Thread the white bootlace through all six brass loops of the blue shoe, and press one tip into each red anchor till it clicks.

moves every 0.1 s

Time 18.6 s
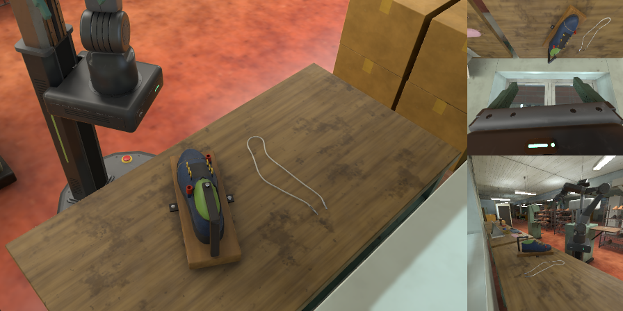C547 R425625461546567442572509568110e418590586

R501500500
R501502500
R500508500e500508500
R500516499e500517500
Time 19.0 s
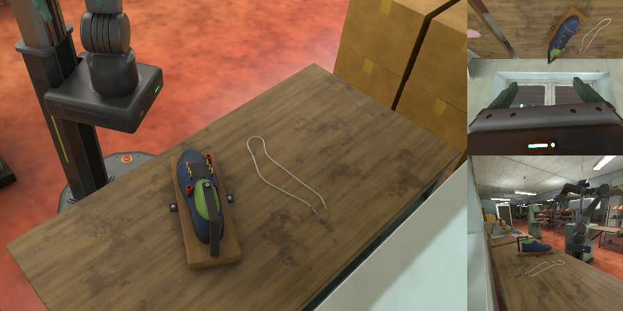C547 R424628461546567442572509568110e418591586

R501523499e500522500
R501527500e500522500
R501525500e500521500
R501521500e500520500
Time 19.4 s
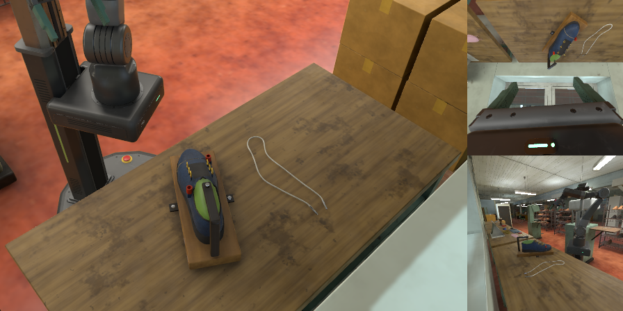C547 R425639461546567442572509568110e418601586

R500519500e500520500
R500519500e500520500
R501519499e500520500
R501518499e500520500
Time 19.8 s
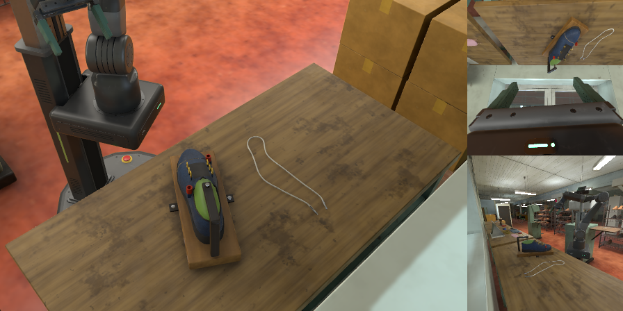C547 R425648461546567442572509568110e418609586

R500514500e500520500
R500507500e500513500
hold
hold
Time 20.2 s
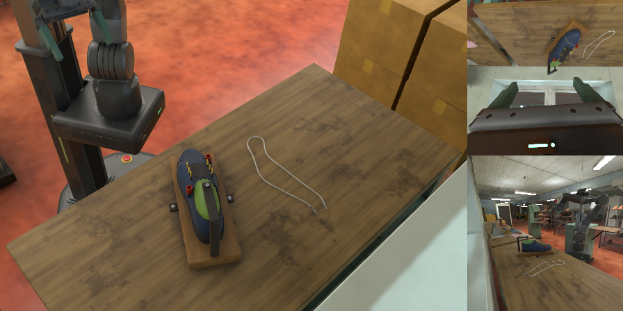C547 R425650461546567442572509568110e418615586

hold
hold
R510505495496494505460
R521509490492486512460
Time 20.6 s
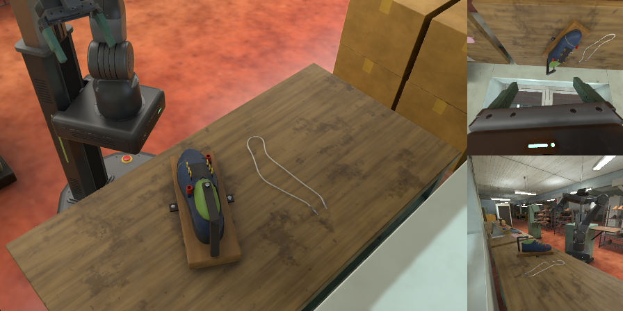C547 R427651459546567442567516572106e416615586

R531513485487477520460
R538516481482470525460
R541517481479466528460
R539516482478464529471
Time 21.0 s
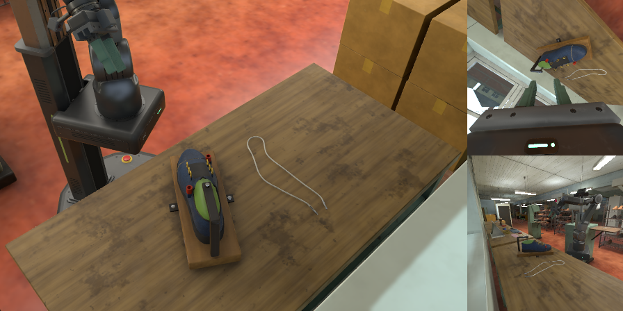C547 R444658452547568444516555582026e403612578

R537515483478464529500
R535515483478464528500
R534514485478464528500
R533514486478464528500
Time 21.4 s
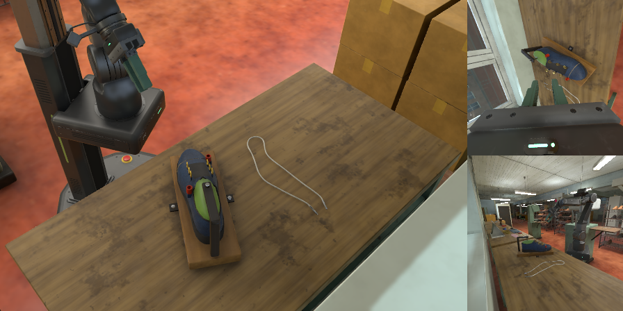C547 R459665446548570446450572549026e400608565

R532514488478463527500
R531514488478463527500
R530513489477463527500
R530513490477463527500
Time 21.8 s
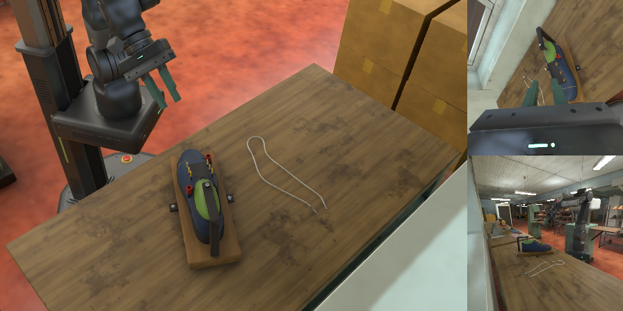C547 R473671441549570449414549486026e404606553

R530514492477463527500
R530515492477463526500
R530514493477463526500
R530514493477462526500
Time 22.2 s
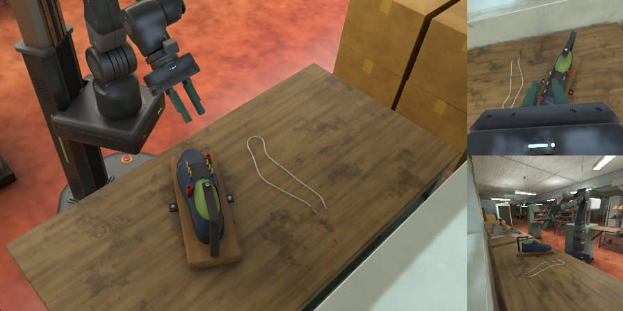C547 R486677438550572451429501430026e411604543

R530514494477462525500
R529514494476462525500
R529515495476462525500
R530515495476462524500
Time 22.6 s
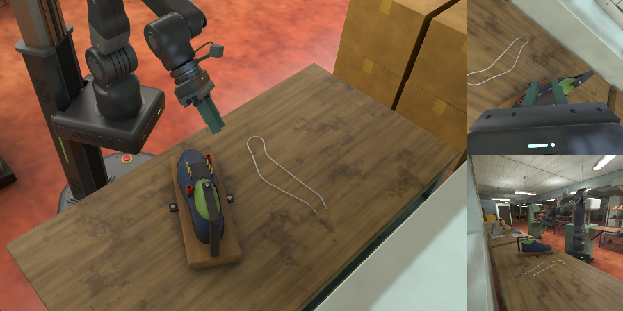C547 R500684436551572453486453413026e420604534

R531516496476462524500
R531516496476462524500
R532516497476462524500
R532517497475462523500
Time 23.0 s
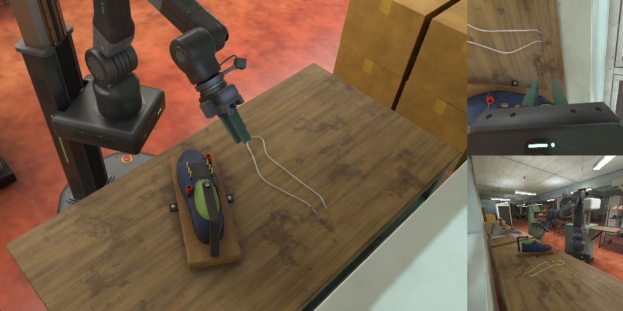C547 R514691434551573456550432446026e430606526

R534517497475461523500
R535518497476461523500
R537519497476461522500
R538520497475462521500
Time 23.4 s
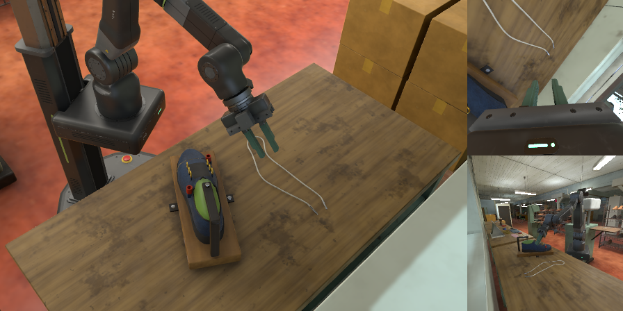C547 R530700433553574458584447513026e443610518

R540521497475463521500
R540521497478465519500
R532517497483473514500
R521511498489483509500
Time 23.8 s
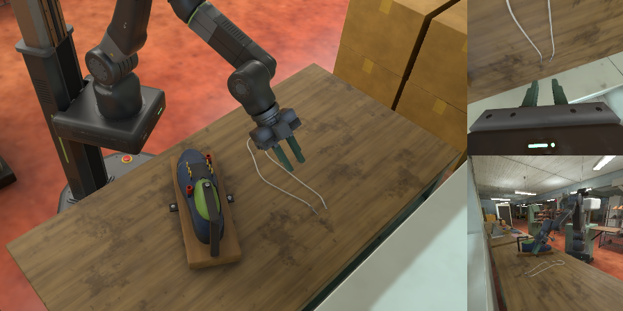C547 R546708432553575460576479562026e457617512

R509504500494492504500
R502500501
hold
hold
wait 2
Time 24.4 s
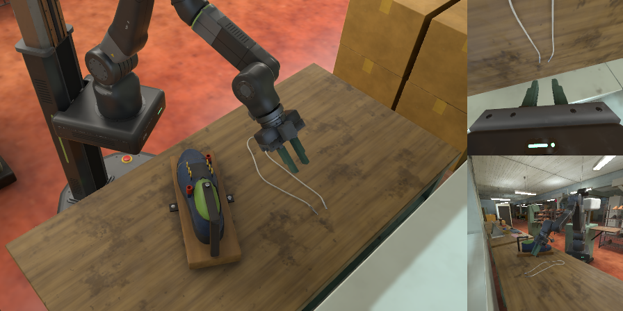C547 R547709432553574460574483565026e459618511

R498499501
R498498501
hold
hold
hold
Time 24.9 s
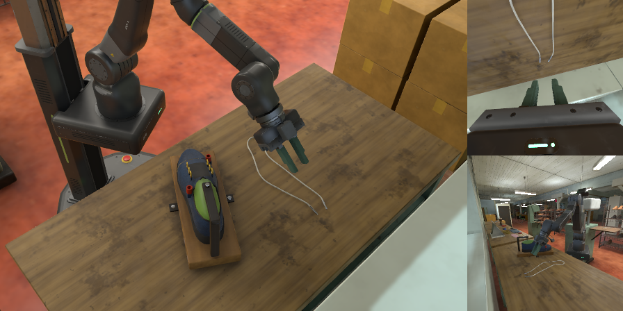C547 R547709432553574460574483565026e459618511

R502506499504501505500
R506514496509503511500
R509520493515505518500
R510523492520506523500
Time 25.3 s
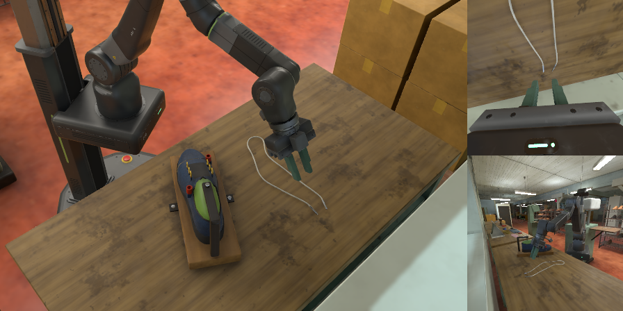C547 R550715429534589471580489559026e466623506

R511524492523504525500
R509523493523503524500
R507518495518501518500
R505512497512500511500
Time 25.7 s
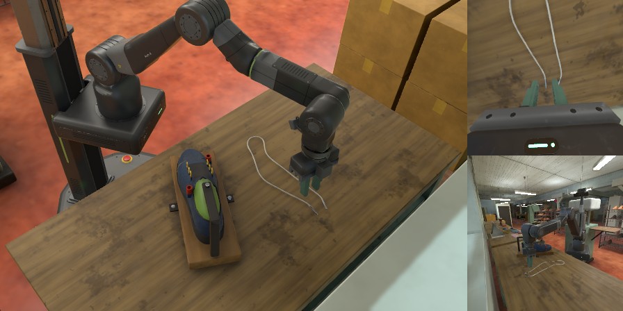C547 R555725426503600497584499554026e486646492

R501505499505500505500
hold
R499498502500500500500
hold
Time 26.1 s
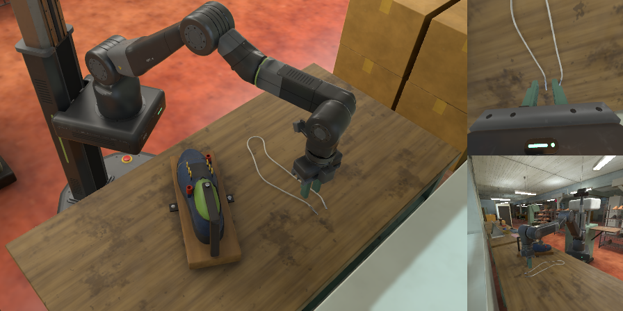C547 R555726426500600500584500554026e489651490

hold
R501507499500500500492
R501516498
R501522498
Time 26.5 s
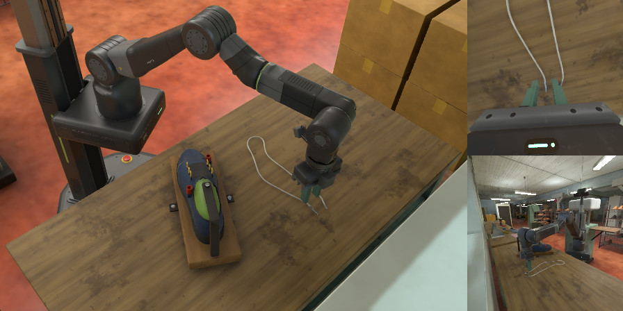C547 R555731425500600501584500554026e490653489

R501521498499501499500
R500516499
R499509500
R499504501
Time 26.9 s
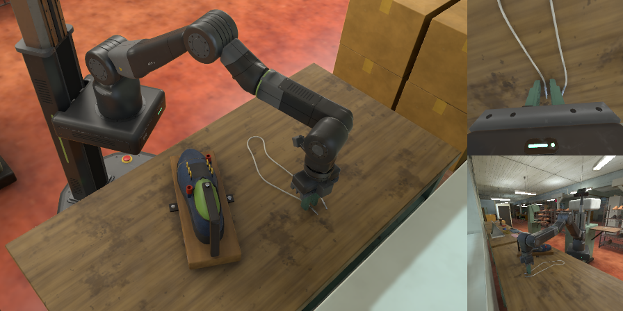C547 R555737425500600500585500553018e491656488

hold
hold
R500502501500500500482
hold
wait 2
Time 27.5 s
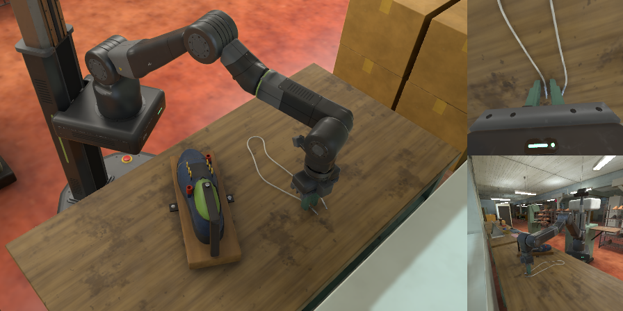C547 R556737425500600500585500553012e491656488

hold
hold
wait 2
R500490502500502500500
R501477502499506500500
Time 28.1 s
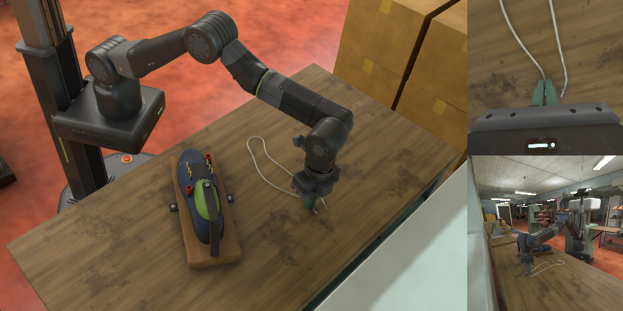C547 R556736425500600500585500552003e491656488

R500460504498513499500
R497452506497520499500
R487454509496525499500
R476462512495528498500
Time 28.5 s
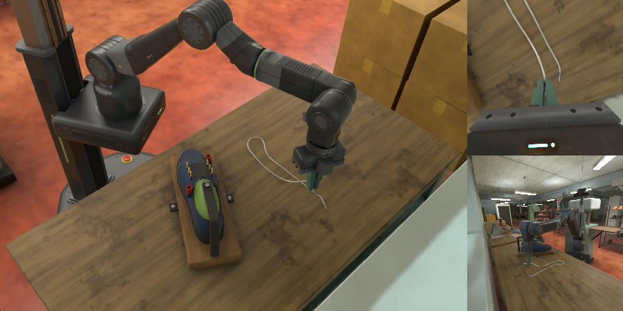C547 R554718427501600495596500527003e486646492

R467470513495531497500
R463477513496533497500
R462481513496534496500
R461482512495534495500
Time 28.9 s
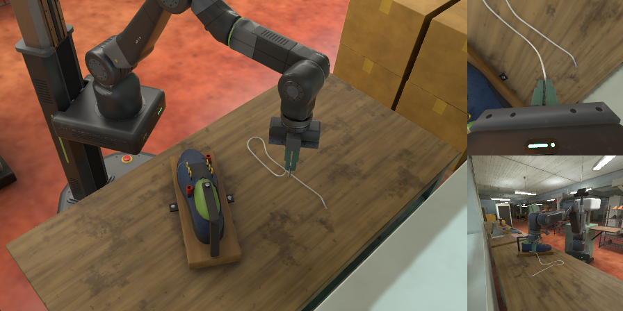C547 R538707431503599488597495478003e472629501

R460481511495534494500
R460481509496535494500
R459480508496534493500
R458480508496533493500
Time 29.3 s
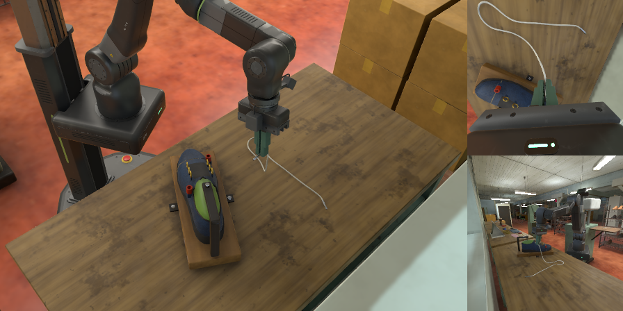C547 R521699435505598479573483434003e456617510

R457480508496531493500
R456480507496529492500
R455479507497526492500
R456480507498523493500
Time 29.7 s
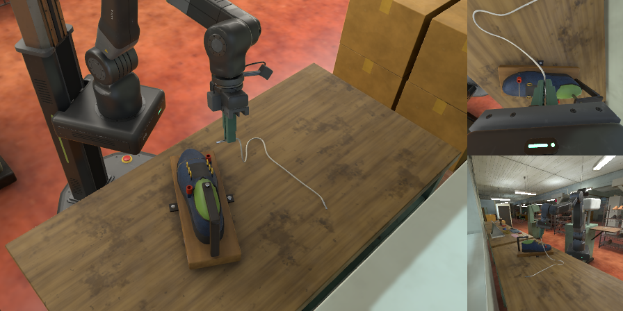C547 R502690437506596472535472411003e439609520

R466485506498517496500
R477490505499510498500
R488495503500505499500
hold
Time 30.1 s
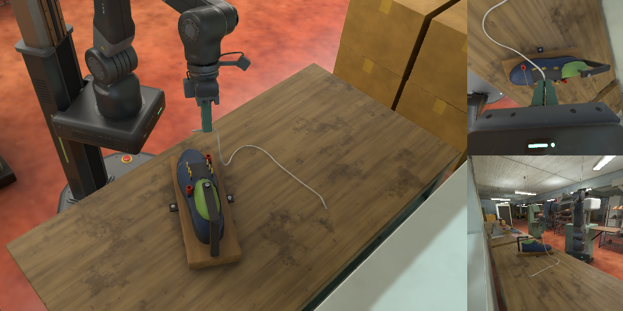C547 R490686438506595470517469406003e431606525

hold
hold
R500499501
hold
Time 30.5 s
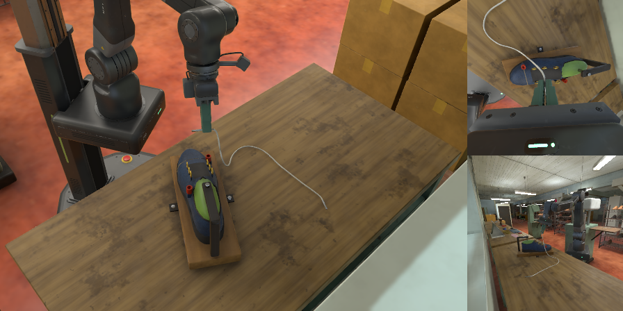C547 R490686438505595470517469406003e431606525

hold
hold
hold
R506508502
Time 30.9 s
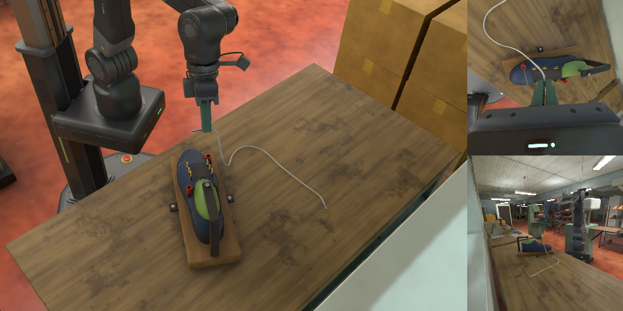C547 R491686438505595470517469406003e431606525

R512518503499499500500
R519529504499498500500
R523536506500498500500
R520541505500498500500
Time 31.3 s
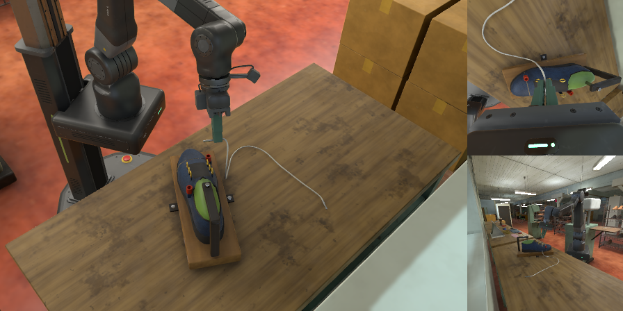C547 R498698440506595470519469407003e438608522

R514541503500498499500
R506534502500498499500
R500523502
R498510501
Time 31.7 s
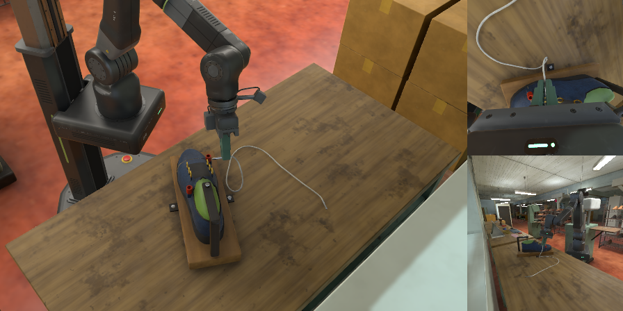C547 R502713441507595470521469407003e444611517

R498502501
hold
hold
hold
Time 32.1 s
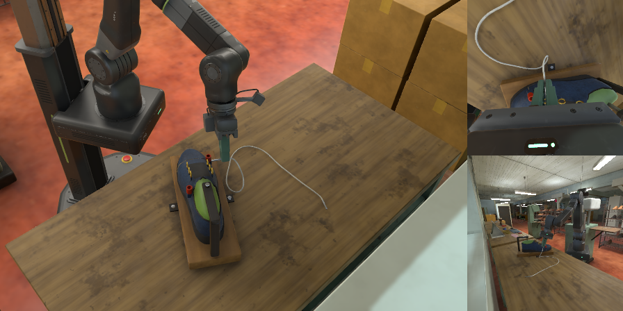C547 R502713441507595470521469407003e444611517

hold
R495501500
R491503499
R488502498
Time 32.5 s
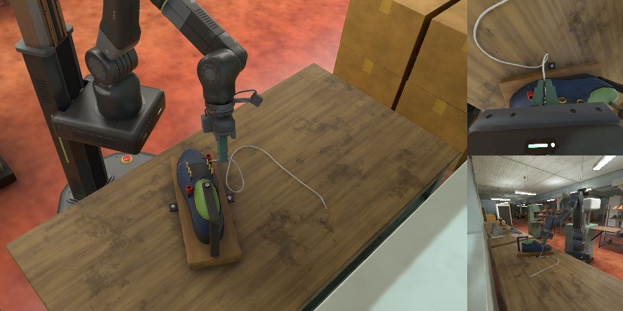C547 R500714440507595470521469407003e444611517

R486501498
R487501499
R489500499
R493500500
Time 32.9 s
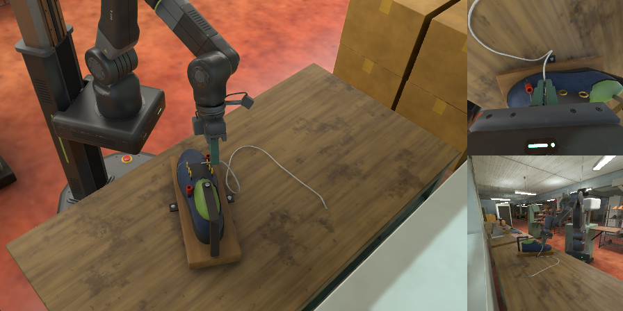C547 R495715439507595470521469407003e441610517

R497500501500501500522
R500499501
hold
hold
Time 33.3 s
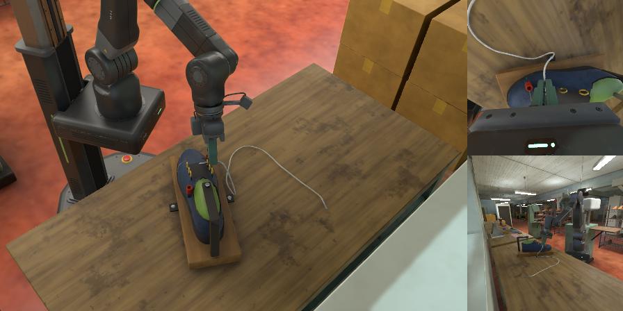C547 R494715439507595470520469407003e441610517

hold
hold
R498500500
R491500499
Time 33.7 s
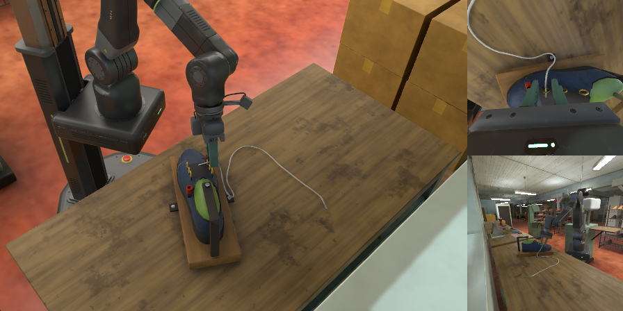C547 R494715439507595470520469407025e441610517

R484500499
R484500499
R488501498
R494502499
